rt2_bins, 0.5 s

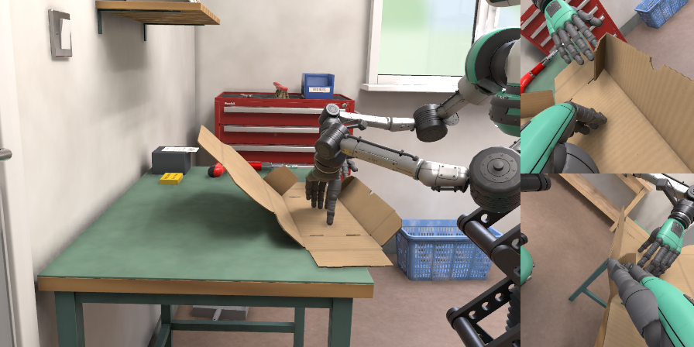R 472 -236 806, 0 12 -99, -5 99 12, 29, tips 56 104 74, 26 143 97, 4 153 102, -18 144 97, -40 123 85. L 518 29 795, 2 -3 -100, -4 100 -3, 96, tips 14 11 122, 21 -106 124, 4 -108 125, -12 -107 121, -28 -104 102. Base. Camera 624 1189 1152, 5 -97 -22, -100 -6 2

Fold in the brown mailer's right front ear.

0 121 139 115 125 129 138 177 128 128 128 128 128 128 128 128 128 128 128 128 128 128 128 128 128 128 128 128 128 20 128 128 128 128 128 128 128 129 128 128 128 128 128 128 128 128 128 128
